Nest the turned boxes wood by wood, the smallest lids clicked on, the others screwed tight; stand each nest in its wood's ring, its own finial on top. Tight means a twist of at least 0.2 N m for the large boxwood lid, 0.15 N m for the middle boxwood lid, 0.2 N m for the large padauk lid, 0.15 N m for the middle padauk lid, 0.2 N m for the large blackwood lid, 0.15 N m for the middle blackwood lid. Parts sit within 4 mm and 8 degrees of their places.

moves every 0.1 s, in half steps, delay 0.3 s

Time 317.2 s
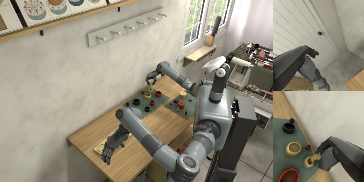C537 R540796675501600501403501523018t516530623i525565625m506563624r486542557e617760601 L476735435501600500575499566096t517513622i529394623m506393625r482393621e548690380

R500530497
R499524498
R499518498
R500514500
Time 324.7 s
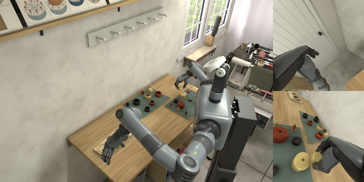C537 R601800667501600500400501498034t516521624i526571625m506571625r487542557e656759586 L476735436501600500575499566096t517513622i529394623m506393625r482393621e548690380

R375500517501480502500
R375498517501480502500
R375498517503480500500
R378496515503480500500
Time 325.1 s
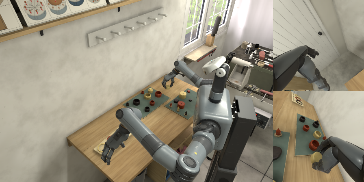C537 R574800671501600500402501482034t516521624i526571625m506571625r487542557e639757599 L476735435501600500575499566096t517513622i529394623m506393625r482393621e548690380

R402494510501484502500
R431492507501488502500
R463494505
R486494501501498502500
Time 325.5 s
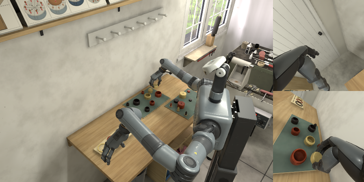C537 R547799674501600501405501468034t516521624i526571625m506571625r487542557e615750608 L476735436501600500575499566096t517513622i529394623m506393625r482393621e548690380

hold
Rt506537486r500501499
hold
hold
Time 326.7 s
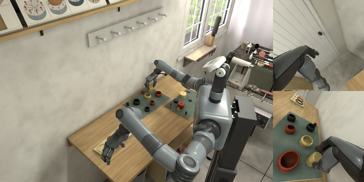C537 R540805675501600501407501464033t518521624i526572625m506571625r486543556e602746609 L476735436501600500575499566096t517513622i529394623m506393625r482393621e548690380

R502508499
hold
hold
R500510500499532498500t503537486
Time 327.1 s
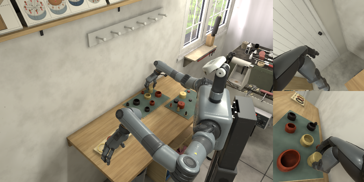C537 R540807675501600502407501464033t518521624i526572625m506571625r486543556e601746609 L476735435501600500575499566096t517513622i529394623m506393625r482393621e548690380

R499510498499566498500
R502512499500580500500
R500512500500592500500e565566450
R499512498500604500500e543566442
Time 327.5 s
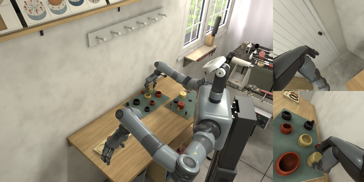C537 R540807675501600502401502487033t517521624i526571624m506571625r486543556e609753606 L476735435501600500575499566096t517513622i529394623m506393625r482393621e548690380

R499512498500610500500e512562439
R499512498500614500500
R497512500500614500500
R497512500502614499500
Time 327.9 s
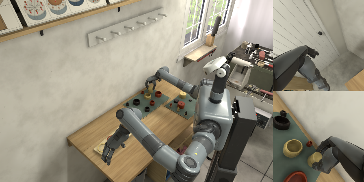C537 R539807674501600501413500549033t516521623i526571624m506571625r486543556e618763598 L477735435501600500575499566096t517513622i529394623m506393625r482393621e548690380

R497510500502614499500
R497508500502606499500
R497502500500566497500
R497494500499516498500
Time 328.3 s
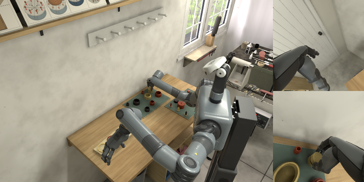C537 R539807675500600501491499600034t516521623i526571624m506571625r486543556e604773586 L476735435501600500575499566096t517513622i529394623m506393625r482393621e548690380

R500494500499458498500
R504496499500410500500e577508509
R506498498500390500500
R504496499498386501500
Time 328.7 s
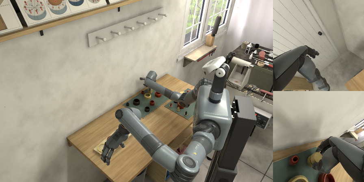C537 R538806675501600501505499600034t516521623i526571624m506571625r486543556e600772585 L476735436501600500575499566096t517513622i529394623m506393625r482393621e548690380

R501498502498386501500
R500498500500386503500
R501498502498388501500t506538487
R501496502498390501500
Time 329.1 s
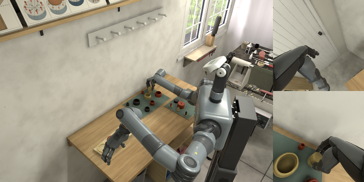C537 R539806674502600501436501577034t516521623i526571624m506571625r486543556e613771589 L477735435501600500575499566096t517513622i529394623m506393625r482393621e548690380

R503496500497402503500
R501496502497414503500
R500498503498428501500
R500504500498458501500
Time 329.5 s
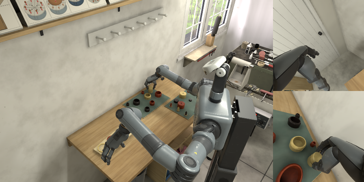C537 R540807675502600502400502497034t517521624i526571624m506571625r486543556e613755605 L476735436501600500575499566096t517513622i529394623m506393625r482393621e548690380

R502510499500494500500
R502512499499534498500
R500512497499562498500
R500512497500578500500e578570460
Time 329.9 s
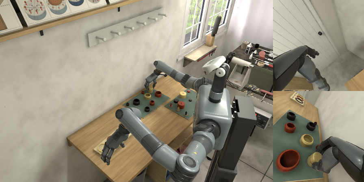C537 R540807675501600502406501466034t517521624i526571624m506570625r486543556e602746609 L476735435501600500575499566096t517513622i529394623m506393625r482393621e548690380

R500512497500592500500e566570448
R500512497500604500500e547566444
R499512496500610500500e516562440
R499512496500614500500
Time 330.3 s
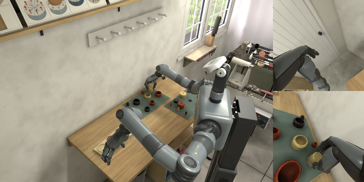C537 R540807675501600502401501511033t517521624i526571624m506571625r486543556e613756604 L477735435501600500575499566096t517513622i529394623m506393625r482393621e548690380

R497512497500614500500
R496512498500614500500
R497512500502616499500
R497510500502608499500
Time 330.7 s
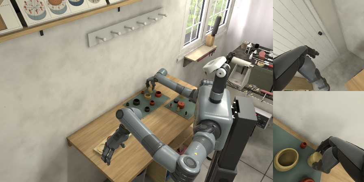C537 R539807675501600501449500586033t517521624i526571624m506571625r486543556e614770590 L477735435501600500575499566096t517513622i529394623m506393625r482393621e548690380

R497502500502568499500
R497494500502516499500
R500494500500458500500
R504496499498412501500
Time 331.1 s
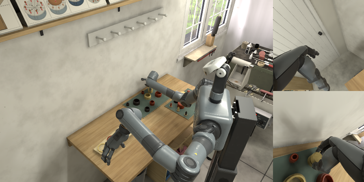C537 R539807675501600501518499598034t517521624i526571624m506571625r486543556e597771586 L476735435501600500575499566096t517513622i529394623m506393625r482393621e548690380

R506496498498390501500e592498521
R504496499501386502500
R501498502500386503500
R501498502498388501500
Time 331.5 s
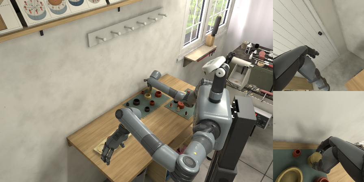C537 R539807674502600500475500597034t518521624i526571624m506570625r486543556e605772586 L476735435501600500575499566096t517513622i529394623m506393625r482393621e548690380

R501498502498388501500
R501496502497390503500
R503496500497402503500
R501496502498414501500
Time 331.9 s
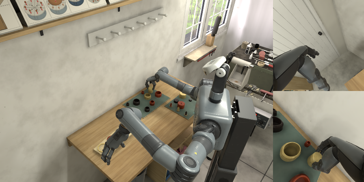C537 R539807674503600502410502544033t518521624i526571624m506570625r486543556e619765596 L476735436501600500575499566096t517513622i529394623m506393625r482393621e548690380

R498498501498428501500
R500504500498458501500
R502510499498494501500
R502512499500534500500
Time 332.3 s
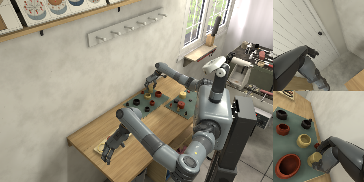C537 R540807675502600502403502475034t518521624i526571624m506570625r486543556e609751607 L476735436501600500575499566096t517513622i529394623m506393625r482393621e548690380

R502512499502564499500
R502512499500578500500e576566461
R502512499499592498500e563564451
R500512497499604498500e545562445
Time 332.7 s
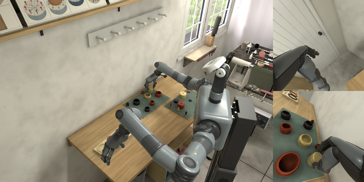C537 R540807675501600502402501481033t518521624i526571624m506570625r486543556e606749608 L476735435501600500575499566096t517513622i529394623m506393625r482393621e548690380

R499512496500608500500e517560442
R499512496501608502500
R499512498501612502500
R499512498500614500500
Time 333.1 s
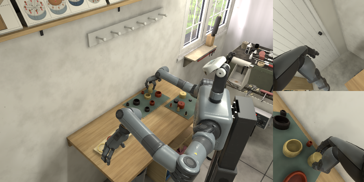C537 R539807675502600501413501549033t517521624i526571624m506571625r486543556e619762599 L476735435501600500575499566096t517513622i529394623m506393625r482393621e548690380

R499512498502614499500
R497510500502610499500
R496510498502572499500
R496510498502528499500
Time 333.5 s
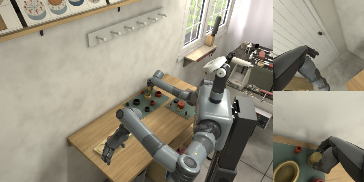C537 R539807675501600501488499599033t517521624i526571624m506570625r486543556e606772587 L476735435501600500575499566096t517513622i529394623m506393625r482393621e548690380

R500510500
hold
R500508500
R500502500
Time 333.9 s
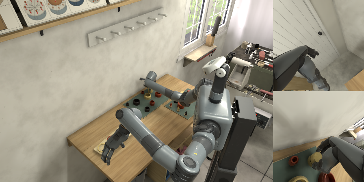C537 R539807675501600502520498598033t517521624i526571624m506571625r486543556e597771586 L476735435501600500575499566096t517513622i529394623m506393625r482393621e548690380

R500494500498496501500
R500494500498458501500
R501494502500414500500e579508511
R504496499501392502500t503538487i499481495
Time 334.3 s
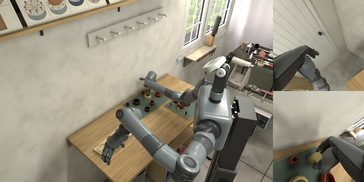C537 R539807675501600501519499598034t517521624i526571624m506570625r486543556e598771586 L476735435501600500575499566096t517513622i529394623m506393625r482393621e548690380

R504496499500386503500
R503496500498386501500
R501496502498388501500
R501498502498390504500
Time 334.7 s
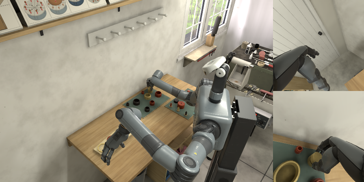C537 R539807674502600501447500585034t517521624i526571625m506571625r486543556e614770590 L477735435501600500575499566096t517513622i529394623m506393625r482393621e548690380

R501496502498392504500
R503496500498402501500
R501496502498414501500
R498498501498424501500
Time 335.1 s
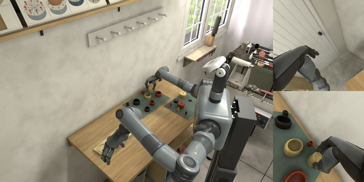C537 R540807674502600502404502527034t516521624i526571625m506571625r486543556e620762599 L476735436501600500575499566096t517513622i529394623m506393625r482393621e548690380

R500504500498452501500
R500510500498486501500
R502512499500526500500
R500510497500558497500
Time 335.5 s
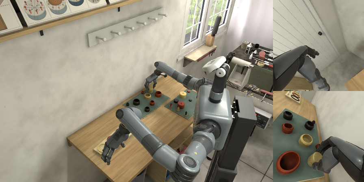C537 R540807675501600502406501465034t516521624i526571625m506571625r486543556e602746609 L476735436501600500575499566096t517513622i529394623m506393625r482393621e548690380

R503510497499576498500e581566463
R502512499500590500500t506538486
R499512498500602500500
R500512497500608500500
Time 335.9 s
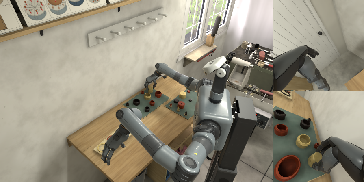C537 R540807675501600501400501499034t515521624i526571625m506571625r486543556e613754605 L477735435501600500575499566096t517513622i529394623m506393625r482393621e548690380

R500512497501610502500e492558442
R499512498502610499500
R497512500502612499500
R497510500502614499500
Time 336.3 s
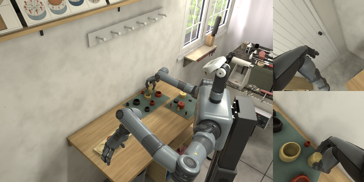C537 R539807675501600501422501562033t516521623i526571625m506571625r486543556e620763598 L476735435501600500575499566096t517513622i529394623m506393625r482393621e548690380

R497510500502614499500
R497504500502582499500
R497496497
R500494500500474500500
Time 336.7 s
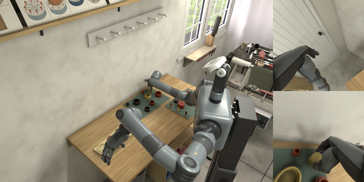C537 R539807675501600501494499600033t516521623i526571625m506571625r486543556e608771588 L476735435501600500575499566096t517513622i529394623m506393625r482393621e548690380

R503496500500422500500e574510509
R504496499501394502500
R504496499500386503500
R503496500498386501500
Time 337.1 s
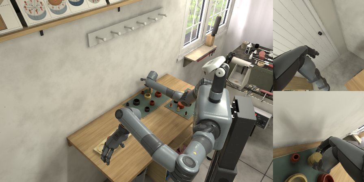C537 R539807675502600501492499600034t517521624i526571625m506571625r486543556e605771588 L476735435501600500575499566096t517513622i529394623m506393625r482393621e548690380

R501498502498388501500
R501496502500390503500
R503496500497390503500
R501496502497400503500t506538486
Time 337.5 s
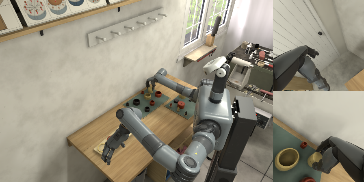C537 R539807674503600501419502559034t517521624i526571625m506571625r486543556e620765596 L476735435501600500575499566096t517513622i529394623m506393625r482393621e548690380

R501496502498412504500
R500496503498420501500
R498502501500446500500
R500510500
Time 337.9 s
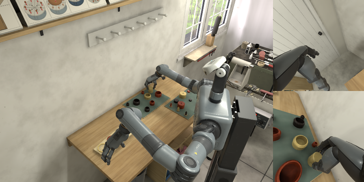C537 R540807675502600502400502495034t517521624i526571625m506571625r486543556e616755605 L476735436501600500575499566096t517513622i529394623m506393625r482393621e548690380

R503512497500518500500
R503512497500552500500
R503512497499572498500
R500512497499586498500e574560458
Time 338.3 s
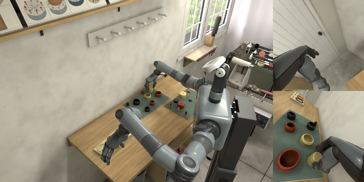C537 R540807675501600502406501466033t518521624i526571625m506570625r486543556e602745610 L476735435501600500575499566096t517513622i529394623m506393625r482393621e548690380

R499512498500596500500e558560450
R499512496500604500500e534558447
R497512497500608500500e503556446
R497512497501610502500e471554446
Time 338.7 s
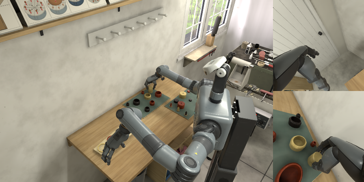C537 R540807675502600501402501521033t518521624i526571625m506570625r486543556e617756604 L477735435501600500575499566096t517513622i529394623m506393625r482393621e548690380

R497512500503612500500
R497512500502614499500t504537486
R496510501500616500500
R496506501502594499500
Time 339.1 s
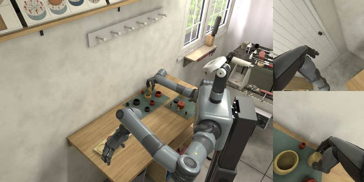C537 R540807675501600501457499590033t518521624i526571625m506570625r486543556e615770591 L477735435501600500575499566096t517513622i529394623m506393625r482393621e548690380

R497498500502548499500
R500494500500492500500
R503494500500436500500e563506508
R504496499500400500500
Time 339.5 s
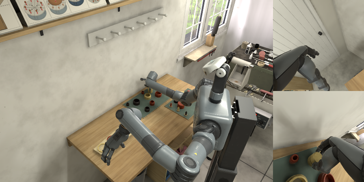C537 R539807675501600501519499598033t517521623i526571625m506571625r486543556e599770587 L476735435501600500575499566096t517513622i529394623m506393625r482393621e548690380

R504496499498388501500
R503496500500386503500
R500498500500386503500
R501498502500388503500
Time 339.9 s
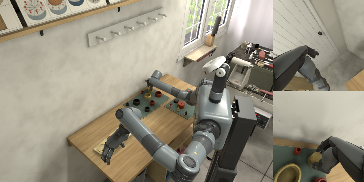C537 R539807674502600501466500594033t518521623i526571625m506571625r486543556e610771589 L476735435501600500575499566096t517513622i529394623m506393625r482393621e548690380

R503496503498392501500
R501496502497398503500
R501496502497408503500
R500496503498418501500
